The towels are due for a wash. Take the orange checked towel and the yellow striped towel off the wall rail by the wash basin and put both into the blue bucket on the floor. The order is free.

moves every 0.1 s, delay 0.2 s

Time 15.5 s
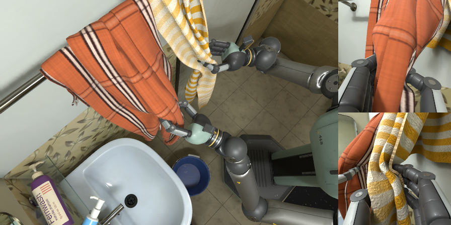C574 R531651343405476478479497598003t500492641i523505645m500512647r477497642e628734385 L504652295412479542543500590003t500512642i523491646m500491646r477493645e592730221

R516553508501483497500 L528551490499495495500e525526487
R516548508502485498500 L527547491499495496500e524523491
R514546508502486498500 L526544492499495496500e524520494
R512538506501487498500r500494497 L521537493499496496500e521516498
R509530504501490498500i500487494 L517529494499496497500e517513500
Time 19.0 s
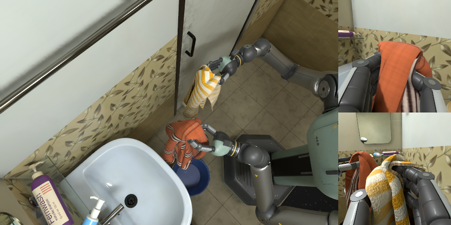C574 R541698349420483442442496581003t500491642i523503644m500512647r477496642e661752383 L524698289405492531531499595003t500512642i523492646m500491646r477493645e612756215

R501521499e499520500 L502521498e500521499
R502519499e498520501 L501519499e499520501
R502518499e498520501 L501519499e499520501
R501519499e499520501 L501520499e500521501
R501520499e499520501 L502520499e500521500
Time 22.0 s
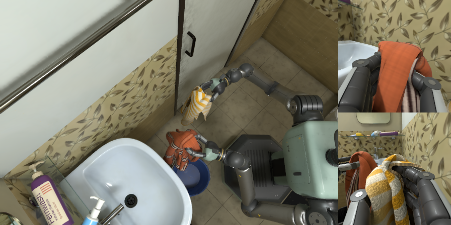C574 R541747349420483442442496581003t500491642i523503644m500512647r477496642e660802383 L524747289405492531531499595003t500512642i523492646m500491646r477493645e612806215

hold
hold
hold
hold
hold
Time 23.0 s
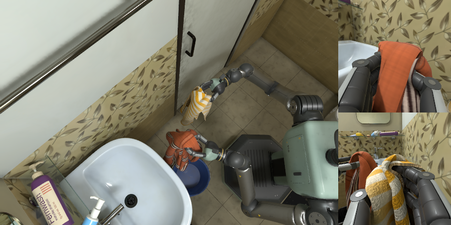C574 R541747349420483442442496581003t500491642i523503644m500512647r477496642e661802383 L524747289405492531531499595003t500512642i523492646m500491646r477493645e612806215

hold
hold
hold
hold
hold
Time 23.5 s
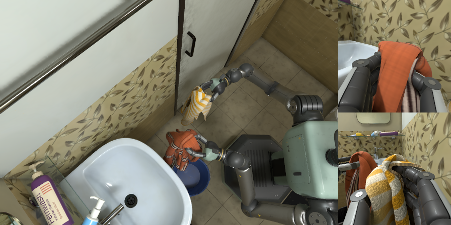C574 R541747349420483442442496581003t500491642i523503644m500512647r477496642e661802383 L524747289405492531531499595003t500512642i523492646m500491646r477493645e612806215

hold
hold
hold
hold
hold
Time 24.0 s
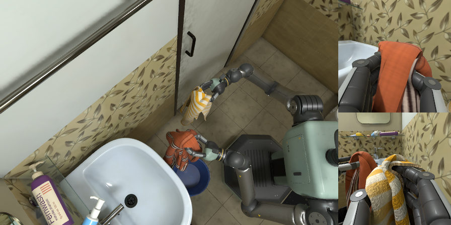C574 R541747349420483442442496581003t500491642i523503644m500512647r477496642e661802383 L524747289405492531531499595003t500512642i523492646m500491646r477493645e612806215

hold
hold
hold
L504502496
L508506492
L513513485
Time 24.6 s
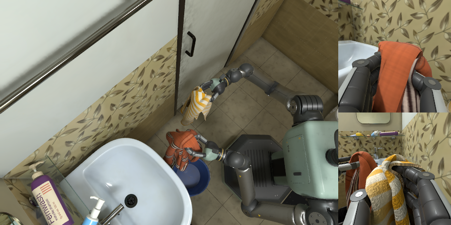C574 R541747349420483442442496581003t500491642i523503644m500512647r477496642e661802383 L525748289405492531531499595003t500512642i523492646m500491646r477493645e612806214

L518519478
L524527471500500501500e528512460
L529532466e535510450
L532535463501500501500e540506446
L532537463e542500445
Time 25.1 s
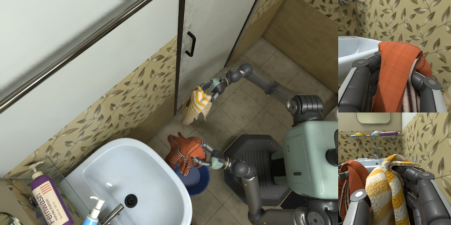C574 R541747349420483442442496581003t500491642i523503644m500512647r477496642e661802383 L536760276405491531532499595003t500512642i523492646m500491646r477493645e626812197

L531537463500500501500e541493445
L529538465e539487448
L525541470499500498500e533485456
L518542477498500495500
L511546485496501491500
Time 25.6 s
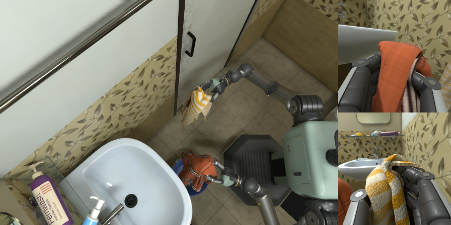C574 R541747349420483442442495581003t500491642i523503644m500512647r477496642e660802383 L552781258406492532532499595003t500512642i523492646m500491646r477493645e648807169

L505549492495501488500
L500550497495501485500
L497551500494501484500e494496496
L495550501494501485500
L493551502494501486500
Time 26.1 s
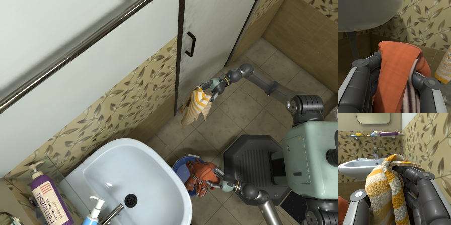C574 R541747349420483442442496581003t500491642i523503644m500512647r477496642e660802383 L554809254407517534534500594003t500512642i523492646m500491646r477493645e652803162

L491549503495501487500
L488548503495501488500
L486548504496501490500e485503508
L485547505497500491500e484505511
L484547505497500492500e485507515
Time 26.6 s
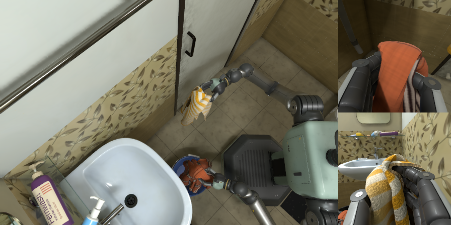C574 R541747349420483442442496581003t500491642i523503644m500512647r477496642e661802383 L548837256414540532535500594003t500512642i523492646m500491646r477493645e646805165

L483546505496500492500e487507518
L484547505496500492500e487507520
L486547505497500492500e487507520
L490546503497501491500e488506519
L493545502497501491500e490505518
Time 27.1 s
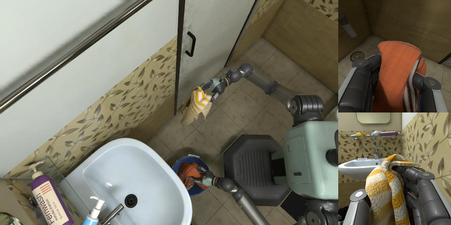C574 R541747349420483442442496581003t500491642i523503644m500512647r477496642e661802383 L539864258421555529535501594003t500512642i523492646m500491646r477493645e639809175

L497544501496500491500e491505518
L501544500496500490500e492505518
L503544499496501490500e492504518
L503543498497501490500e491503519
L503542499497501490500e490503522
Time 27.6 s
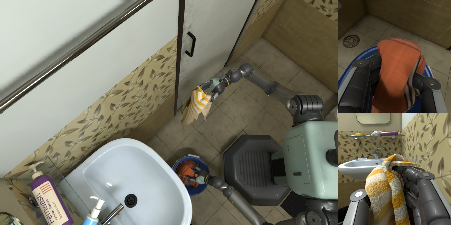C574 R541747349420483442442496581003t500491642i523503644m500512647r477496642e661802383 L538889259432569525536501593003t500512642i523492646m500491646r477493645e634811185

L503540499496501490500e489503524
L503534499497500492500e489502523
L503528499498500494500e490500520
L502519499498500496500e492500515
L501510500499500497500
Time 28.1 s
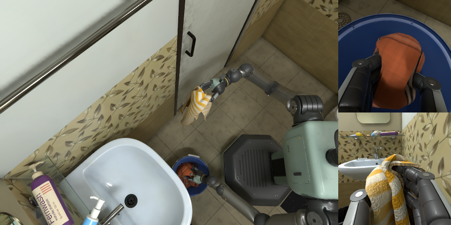C574 R541747349420483442442496581003t500491642i523503644m500512647r477496642e661801383 L540910258444580522537500593003t500512642i523492645m500491646r477493645e628812196

L501504500
hold
hold
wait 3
L499500500
L499500501
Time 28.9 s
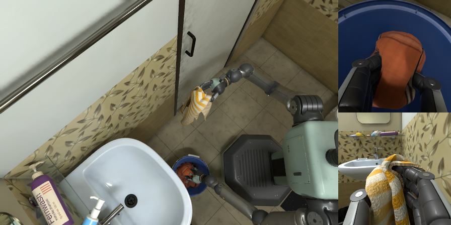C574 R541747349420483442442496581003t500491642i523503644m500512647r477496642e661802383 L540913258447582521537500593003t500512642i523492645m500491646r477493645e627812199

L500499501
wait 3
Lt500476486i500515493m500516492
Lt500489494i500502498m500503497r500501498
Lt500517503i500477502m500478502r500477503
Lt500538503i500465502m500464501r500460502
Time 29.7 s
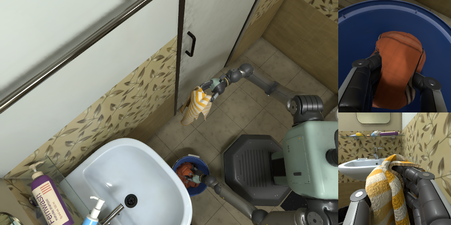C574 R541747349420483442442496581003t500491642i523503644m500512647r477496642e661802383 L540913258447582521536500593004t500512642i523492646m500491646r477493645e627812199

Lt500543503i500467502m500466501r500463501
Lt500533500i500474499m500475499r500474499
Lr500488499
Lt500506499r500495499
Lt500502500
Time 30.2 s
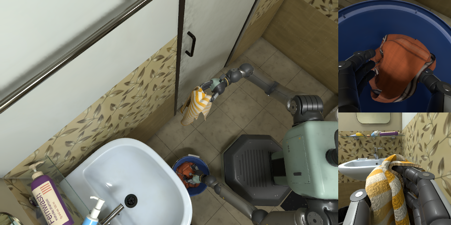C574 R541747349420483442442496581003t500491642i523503644m500512647r477496642e661802383 L540913258447582521536500593083t500553645i523452647m500452647r477451647e627812199

Li500499500
R501499498
R502501494501499500500 L501497499t500504500i500496500m500496500r500496500
R502504489501499499500 L502494498500501500500t500508500i500493500m500492500r500492500
R502510480502499498500 L504489497t500511499i500491500m500491500r500491500
R502515471502498496500 L506484496499502500500t500508500
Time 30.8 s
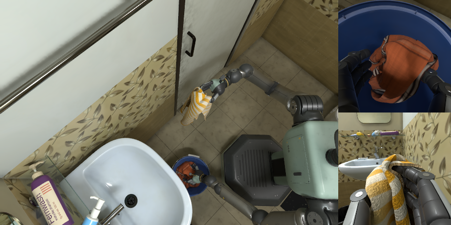C574 R542748346421484441441495581003t500491642i523503644m500512647r477496642e661802382 L540912258447582521537500593094t500557645i523446647m500446647r477446647e627812198

R503521461503498495500 L508479495499503500500t500502500
R504526454504498494500 L508475493500503499500
R505529448504497494500 L510470492500504499500r500499500e506494472
R504529447504497494500 L512467491499504500500e506492470
R504530447504497493500 L511466489499504500500
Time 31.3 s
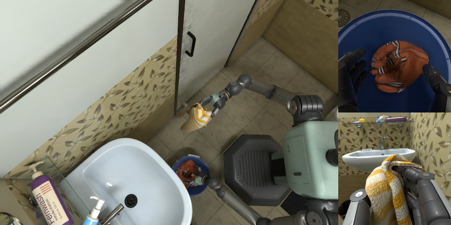C574 R543761325422495438438496578003t500491642i523503644m500512647r477496642e662806376 L544901255449583523542500591105t500563645i523440647m500440647r477440647e631811186

R504529448504497493500 L511467488499504499500
R504530447504497493500 L510468484499504499500
R504529448504497494500 L508472480
R504530448505497494500 L506475474500502500500e506486472
R504530449505497493500 L505478470500502500500e505484471
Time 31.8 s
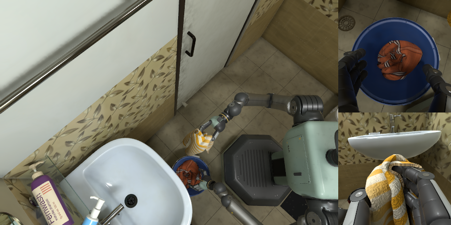C574 R545779296425509434434499575003t500491642i523503644m500512647r477496642e659812364 L550883247451583525547502588105t500563645i523440647m500440647r477440647e637806171

R504530448505497493500 L502480464500502500500e506482471
R503529450504497494500t500524485 L501483460e506481472
R503531452505498494500 L500484457e506478471
R501533458505499493500 L500485457500501500500
R498537466505499493500 L499484456
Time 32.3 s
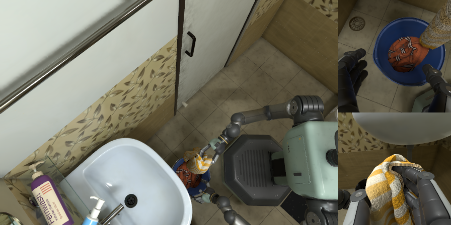C574 R547796269430523432430500572003t500491642i523503644m500512647r477496642e658818346 L552873227451584526550502587105t500563645i523440647m500440647r477440647e641796155

R495541475506500493500 L499485457
R493545483506501492500 L499485458
R491546489506501492500 L500486461500501500500
R490547493507501493500 L501488466
R490548494507502493500 L500489471
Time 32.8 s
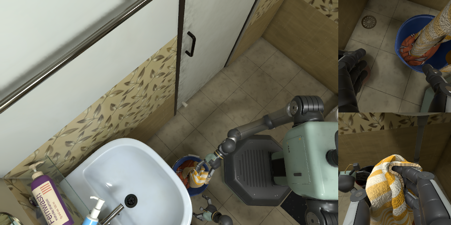C574 R544820256434540436431502572003t500491642i523503644m500512647r477496642e657819335 L552865204452583526551502586105t500563645i523440647m500440647r477440647e645782142

R490548494507502492500 L499491479
R491547494507502492500 L500494485
R493547495507502493500e486499494 L500496491
R496546497506501494500 L501498496
R498546500506501494500
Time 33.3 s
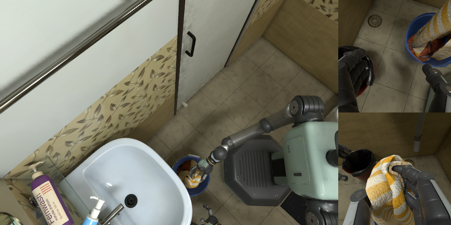C574 R538847252439556444434501575003t500491642i523503644m500512647r477496642e651819330 L551861193452584527551502586105t500563645i523440647m500440647r477440647e647775137

R500544500505501494500
R501543500505501494500
R501544501505501495500
R502543501505501495500
R502543502505501495500e485497494
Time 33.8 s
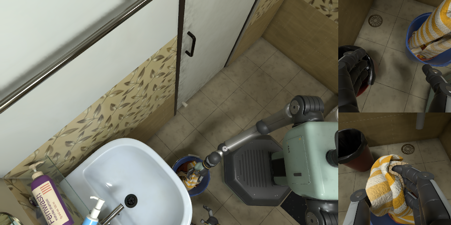C574 R538873252444567452435500576003t500491642i523502644m500512647r477496642e646818326 L552861193452584527551502586105t500563645i523440647m500440647r477440647e647775137

R502543501506500495500
R502545502506500495500
R502543501505501495500
R502539501504501495500
R502534501504500495500
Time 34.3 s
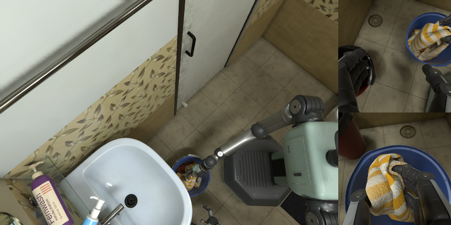C574 R539897253450576459436498577003t500491642i523502644m500512648r477496642e638816321 L552861193452584527551502586105t500563645i523440647m500440647r477440647e647775137

R501528501503500496500
R501518500502500497500e482492491
R501510501e487495497
R501504501501500499500e493497499
Re497499499
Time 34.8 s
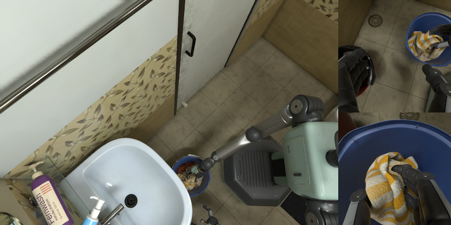C574 R539911253454581463436498577003t500491642i523502644m500512648r477496642e628812315 L552861193452584527551502586105t500563645i523440647m500440647r477440647e647775137

hold
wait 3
R499499501
R499499502 L501498502
hold
L500499501
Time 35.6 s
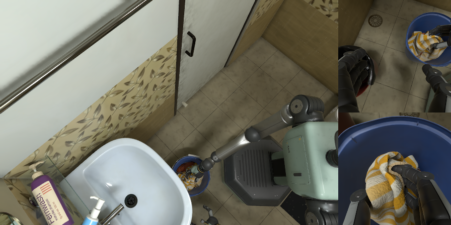C574 R539911253455581464436498577003t500491642i523502644m500512648r477496642e628812315 L552861193452584527551502586105t500563645i523440647m500440647r477440647e647775137

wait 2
R500499500t500520488i500492496m500481491r500498498
Rt500499500i500512503m500502499r500518505
Rt500470504i500536504m500522500r500539506
Rt500459504i500541503m500537499r500545505
Rt500455501i500535500m500536498r500542500
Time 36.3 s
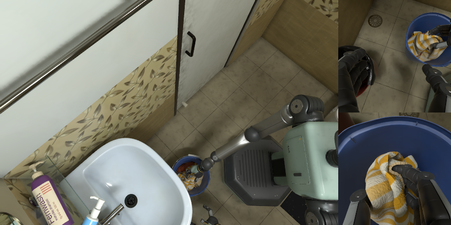C574 R539911253455581464436498577007t500490642i523508645m500515648r477503644e627812315 L552861193452584527551502586105t500563645i523440647m500440647r477440647e647775137

Rt500474499i500521498m500522498r500524498
Rt500489499m500508499r500512499
hold
Ri500501500r500501500
hold
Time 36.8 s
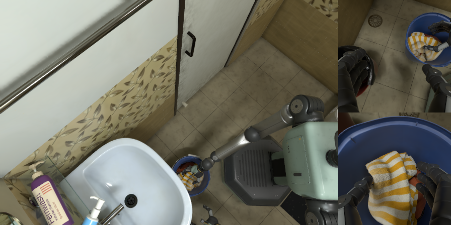C574 R539911253455582464436498577085t500448645i523550647m500551646r477550647e627812315 L552861193452584527551502586105t500563645i523440647m500440647r477440647e647775137

R501498501500501500500t500498500i500502500m500501500r500502500
R502494502t500494500i500505500m500505500r500505500
R505487503500501500500t500491500i500509500m500508500r500509500
R508478505500502499500t500492500i500508500m500508500r500508500
R512470506501504498500
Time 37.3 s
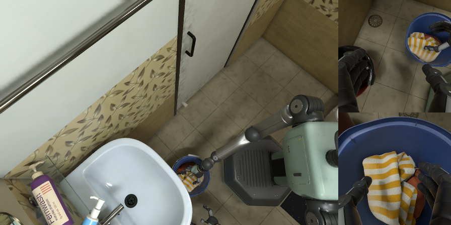C574 R539909254454582464436498577091t500445645i523554647m500554647r477554647e631814317 L552861193452584527551502586105t500563645i523440647m500440647r477440647e647775137

R514462507501504498500
R516457509500504498500e529508518
R518453511500505499500e527506519
R520451511500504499500
R520450511500503499500t500499500
